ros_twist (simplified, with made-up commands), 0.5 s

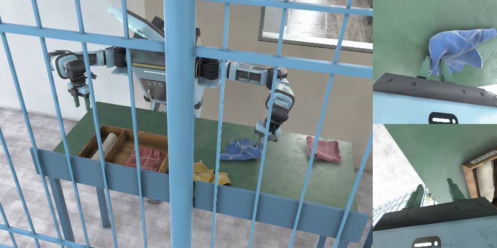R 454 -301 140, 0 1 -100, 25 97 1, 58. L 406 556 41, 0 -30 -95, 0 -95 30, 22. Base. Camera 1873 616 1170, -79 -22 -58, -27 96 0

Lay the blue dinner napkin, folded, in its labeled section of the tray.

right_twist: {linear: {x: 0.000, y: 0.000, z: 0.000}, angular: {x: 0.00, y: 0.00, z: 0.00}}
right_gripper: {position: 0.058}
left_twist: {linear: {x: -0.027, y: -0.016, z: 0.100}, angular: {x: 0.19, y: 0.00, z: 0.00}}
left_gripper: {position: 0.045}
cmd_vel: {linear: {x: 0.000, y: 0.000}, angular: {z: 0.000}}
